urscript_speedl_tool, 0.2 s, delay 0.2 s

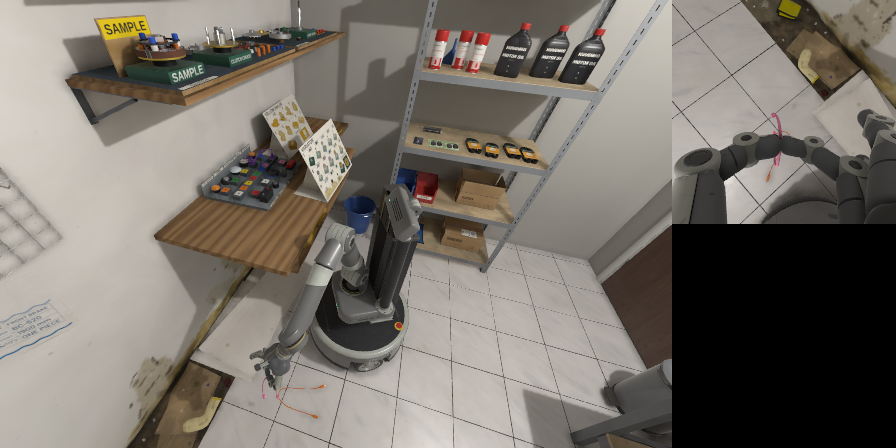R -217 1174 393, -41 90 -14, -51 -9 86, 0, tips 0 -15 158, 30 95 176, 0 5 161, -30 103 174. Base. Camera 1689, 3 67 75, 100 -5 0

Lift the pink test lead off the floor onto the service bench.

speedl(in_tool([0.033, 0.006, -0.082, 0.00, 0.00, 0.00]), a=5)
rq_move(255)
set_thumb([0.000, 0.000, 0.000])
set_index([0.000, 0.000, 0.000])
set_middle([0.000, 0.000, 0.000])
set_ring([0.000, 0.000, 0.000])
set_base([0.000, 0.000, 0.00])
